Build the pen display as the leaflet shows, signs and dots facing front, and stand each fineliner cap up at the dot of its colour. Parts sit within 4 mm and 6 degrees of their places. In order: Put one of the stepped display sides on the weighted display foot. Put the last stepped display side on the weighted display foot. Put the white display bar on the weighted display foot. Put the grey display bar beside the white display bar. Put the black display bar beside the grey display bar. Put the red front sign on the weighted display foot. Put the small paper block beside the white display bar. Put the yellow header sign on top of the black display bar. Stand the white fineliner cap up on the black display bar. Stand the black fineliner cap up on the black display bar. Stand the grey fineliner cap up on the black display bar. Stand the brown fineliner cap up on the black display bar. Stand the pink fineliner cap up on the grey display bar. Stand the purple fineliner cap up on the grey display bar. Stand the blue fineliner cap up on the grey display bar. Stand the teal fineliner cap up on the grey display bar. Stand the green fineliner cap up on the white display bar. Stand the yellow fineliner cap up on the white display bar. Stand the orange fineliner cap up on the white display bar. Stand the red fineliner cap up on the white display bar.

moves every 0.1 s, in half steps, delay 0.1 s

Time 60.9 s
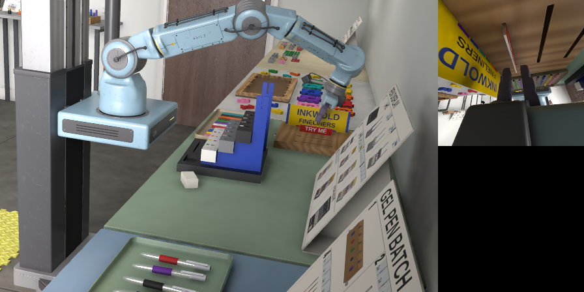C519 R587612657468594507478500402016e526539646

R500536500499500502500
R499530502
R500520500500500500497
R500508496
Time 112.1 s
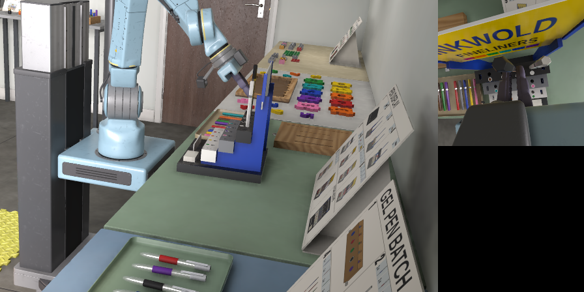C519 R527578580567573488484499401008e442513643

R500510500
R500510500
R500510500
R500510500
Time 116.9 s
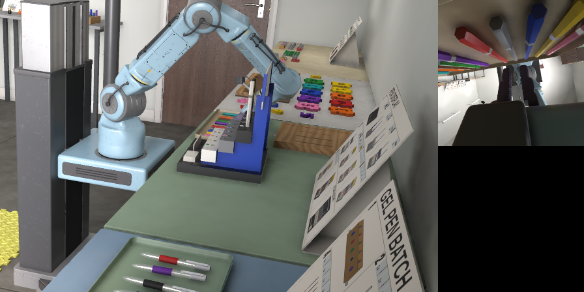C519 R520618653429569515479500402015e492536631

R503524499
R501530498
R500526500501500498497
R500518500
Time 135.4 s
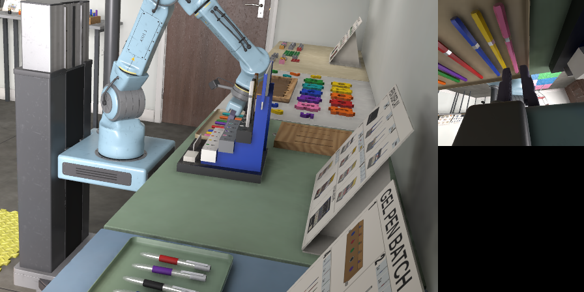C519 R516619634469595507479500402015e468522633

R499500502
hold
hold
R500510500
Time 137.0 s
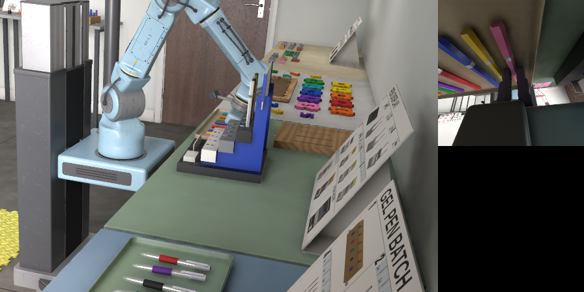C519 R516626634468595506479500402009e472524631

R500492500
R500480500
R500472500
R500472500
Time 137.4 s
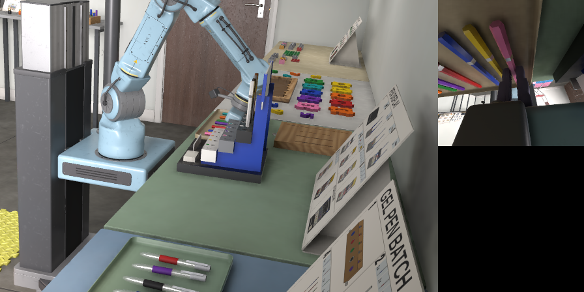C519 R516623634468595506479500402008e470522633

R500480500
hold
hold
R504500511
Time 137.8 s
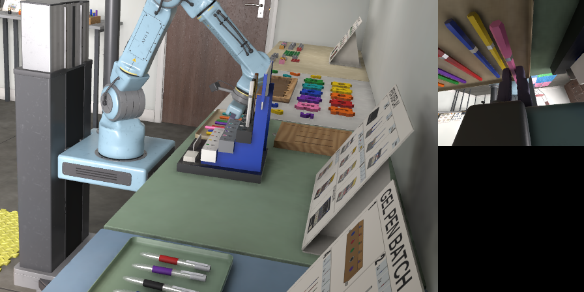C519 R516619634468595506479500402008e468522634

R506500525e504502500
R510500543
R514500558
R516502563
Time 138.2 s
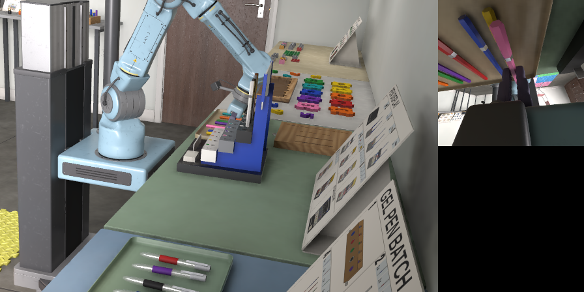C519 R518619641468595506479500402008e470522636

R513504555
R508504538
R505506522
R502510510
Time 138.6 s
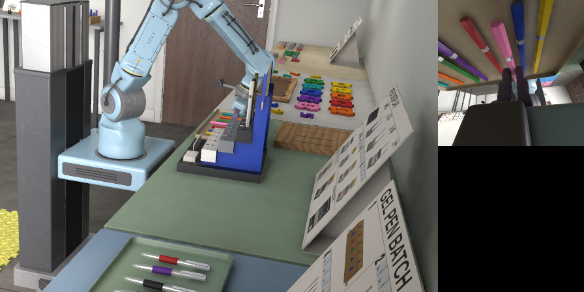C519 R520620652468595506479500402008e473522638

R501512503
R500516500
R500520500
R500518500
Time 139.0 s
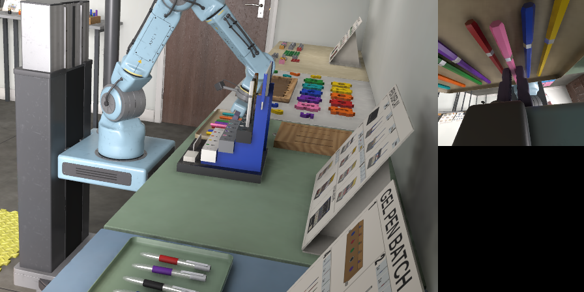C519 R520623652468595507479500402008e475524637

R500512500500500500510
R501506503500500500505
hold
hold
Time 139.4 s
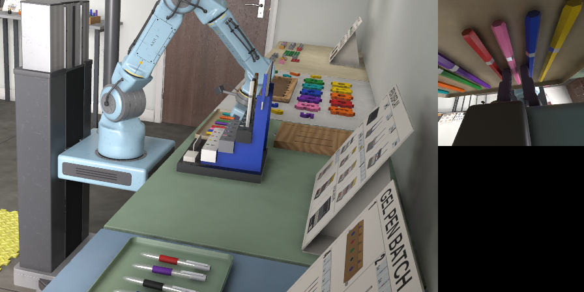C519 R520626653468594507479500402017e477524637

hold
hold
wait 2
R500486500
R500474500500502504500
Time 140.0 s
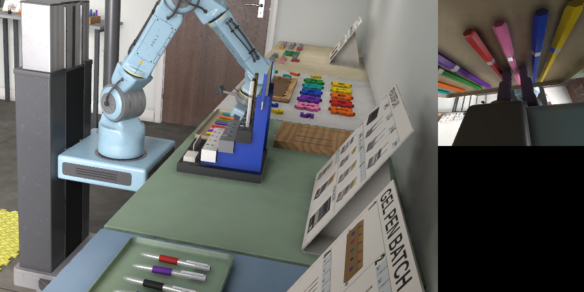C519 R520625653468594507479500402014e476524637

R499474502506500525500
R500480500511500546500
R502486501512500553500e570552463
R502488501511500550500
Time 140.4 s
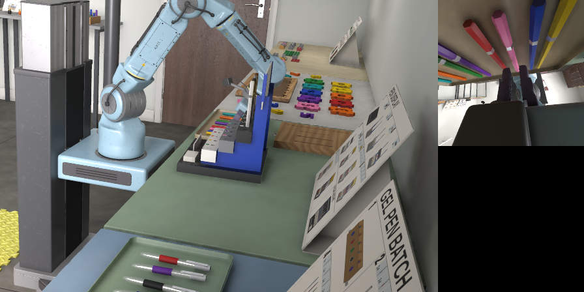C519 R520620653448585511479500402014e481527635

R502494501509500536500
R499498502505500522500
hold
hold
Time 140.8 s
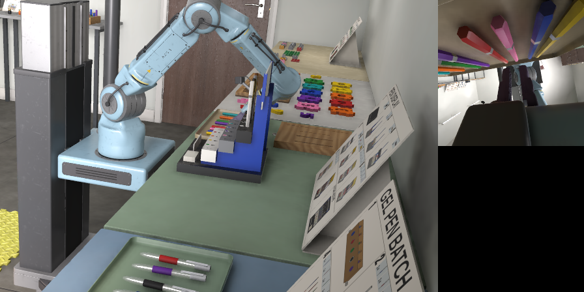C519 R521619653430569515479499402014e492536630

R499500497502500501500
hold
R500500500
hold
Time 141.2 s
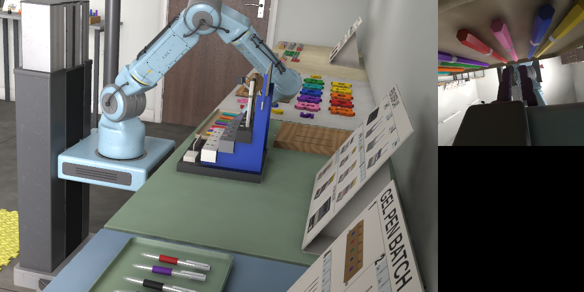C519 R520619653429569515479500402014e492536630

hold
R500512500
R500526500500498500500
R500530500
R498526499
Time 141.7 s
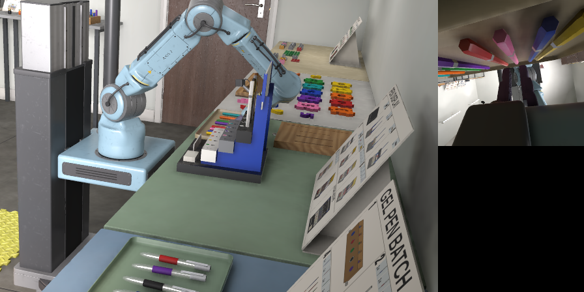C519 R521621653429569515479500402014e494538629

R499516497
hold
R499500497
R501500498500500500487
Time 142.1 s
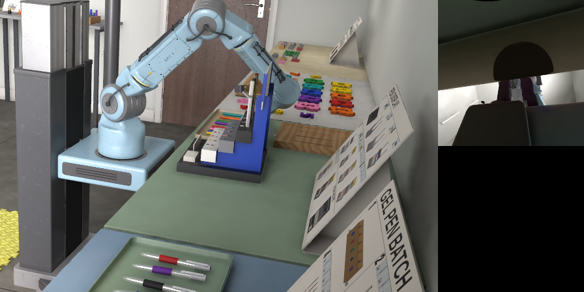C519 R520625653429569515480500402014e495539629

hold
R500500500
hold
hold
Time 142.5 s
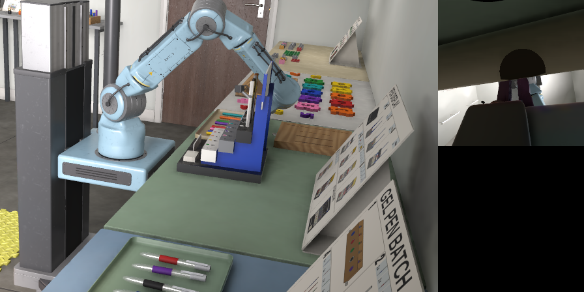C519 R520625652429569515480500402009e495539629

hold
R500498500
R500488500
R500476500
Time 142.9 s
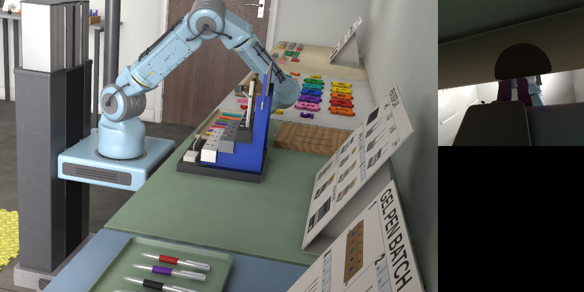C519 R520625652429569515480500402008e495539629

R500470500
R500474500
R500484500
hold
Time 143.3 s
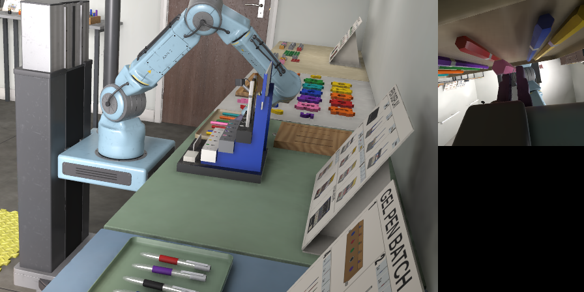C519 R520619652429569515480500402008e492536630

hold
hold
R500480500
R500456496499500497500
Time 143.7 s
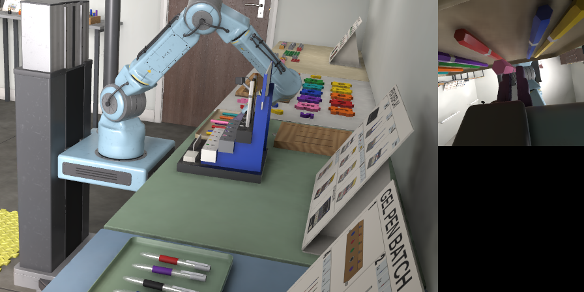C519 R520617652429569515480500402008e491535631

R494432475496500485500
R491418451495500473500e412442515
R483428425493500459500e390436519
R481448404491498446500e380438530
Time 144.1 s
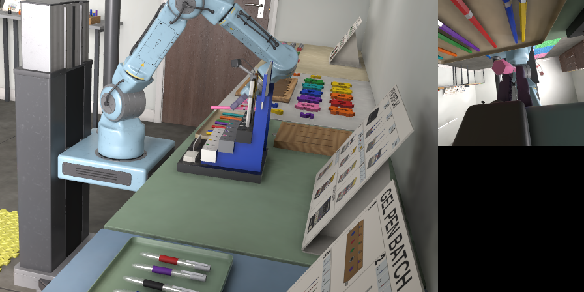C519 R518601642444582512480501402008e474524634

R478462391488498438500
R480468387487500436500
R481470386487500436500
R481472386487500436500
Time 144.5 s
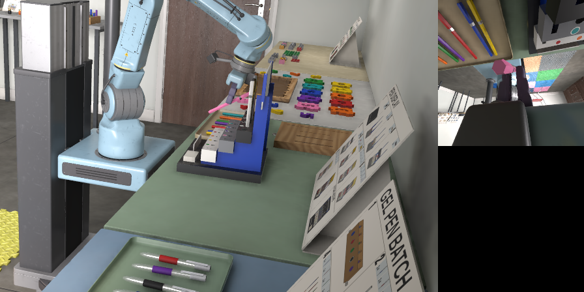C519 R514594618488599505481502402008e451514644

R482474387487500436500
R486474388486500437500
R487476395486500442500
R488478403489500446500
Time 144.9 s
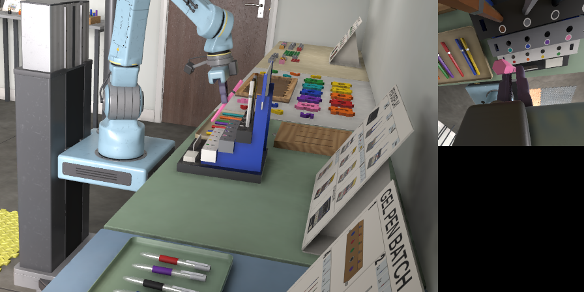C519 R511588594533594495483501401008e441512651

R495482406491500446500
R507484401489500446500
R517492415490502457500
R527502451494502477500
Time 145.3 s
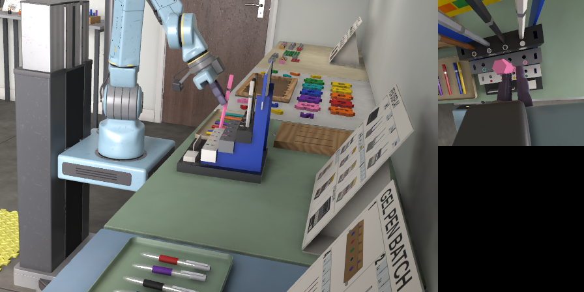C519 R511585576562578490483500401008e440513645

R527506482498500490500
hold
R504502500
hold
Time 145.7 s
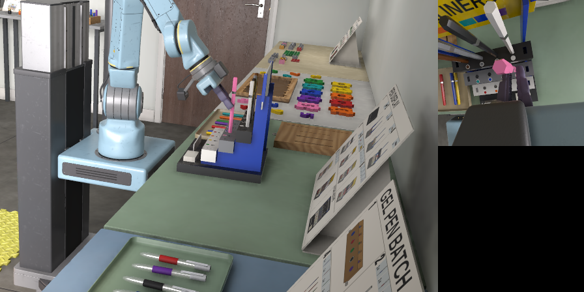C519 R515585572567573488483500401008e440514639

R502502501
hold
hold
R502504501
R502508501
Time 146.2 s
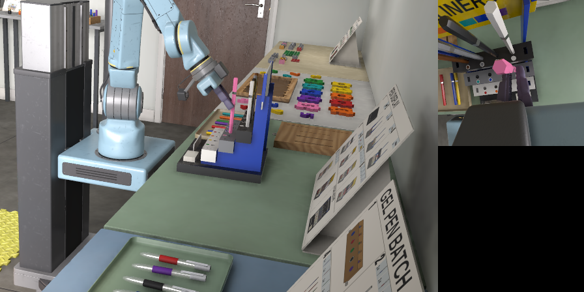C519 R515585572567573488483500401008e440514639

R502512501
R500512500
R500510500
R500510500
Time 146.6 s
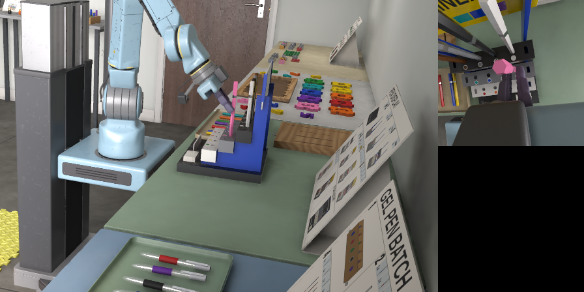C519 R516588572567573488483500401008e440514637

R500510500
R500510500
R500510500
R500510500
